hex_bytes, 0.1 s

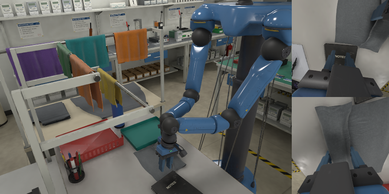R 79 819 919, 1 100 1, -84 1 -54, 60. L 53 747 748, -12 99 -7, 85 14 51, 33. Base. Camera 834, -2 45 89, 100 5 0

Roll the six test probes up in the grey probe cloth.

7FF80A804800800800576800800800800800800A5D800800800
